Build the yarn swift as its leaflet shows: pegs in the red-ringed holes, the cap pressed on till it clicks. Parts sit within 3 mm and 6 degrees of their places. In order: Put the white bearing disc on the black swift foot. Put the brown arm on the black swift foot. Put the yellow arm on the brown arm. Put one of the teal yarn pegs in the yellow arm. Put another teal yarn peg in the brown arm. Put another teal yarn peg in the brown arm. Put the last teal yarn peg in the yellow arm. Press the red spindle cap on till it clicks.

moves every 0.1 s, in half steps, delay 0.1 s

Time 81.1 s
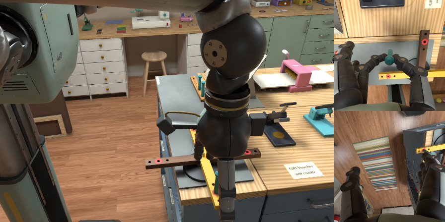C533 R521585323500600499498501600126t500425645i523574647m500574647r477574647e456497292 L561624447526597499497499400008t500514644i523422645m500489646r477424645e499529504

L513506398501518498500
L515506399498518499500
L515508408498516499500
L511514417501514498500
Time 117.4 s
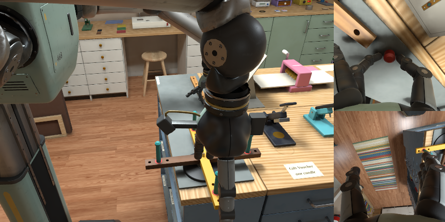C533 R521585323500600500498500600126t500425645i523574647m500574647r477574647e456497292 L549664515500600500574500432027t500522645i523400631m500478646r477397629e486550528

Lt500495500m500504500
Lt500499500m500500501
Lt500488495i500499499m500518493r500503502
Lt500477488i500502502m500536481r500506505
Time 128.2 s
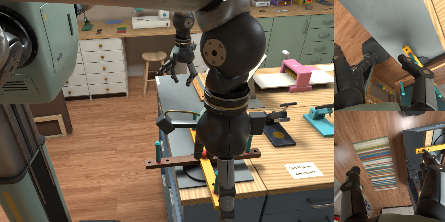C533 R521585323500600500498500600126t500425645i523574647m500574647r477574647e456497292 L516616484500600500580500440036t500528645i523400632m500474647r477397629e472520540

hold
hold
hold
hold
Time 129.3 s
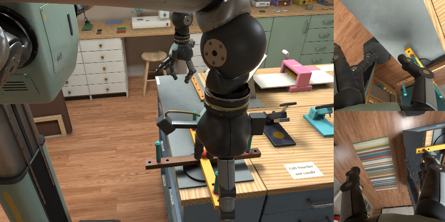C533 R521585323500600500498500600126t500425645i523574647m500574647r477574647e456497293 L516616486500600501580501440036t500528645i523400632m500474647r477397629e472520541

done
